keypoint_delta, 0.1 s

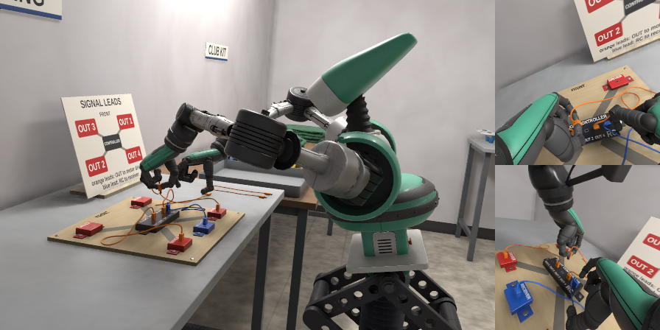R -129 334 1334, -14 91 -39, -94 -25 -24, 37, tips 15 11 113, 15 82 114, 7 44 75, -10 40 66, -21 39 59. L -199 323 1262, 13 97 18, 99 -12 -6, 0, tips 18 -38 106, 19 -56 108, 7 -45 62, -10 -43 56, -22 -42 50. Base. Camera 419, 1 19 98, 100 -8 0

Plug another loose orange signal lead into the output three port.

R500501500504501502495498500t500500500m500500499r500500500l500500500 L506515502484505486484501490t502479485i505521483m500500500r500500500l501501501 B500500500
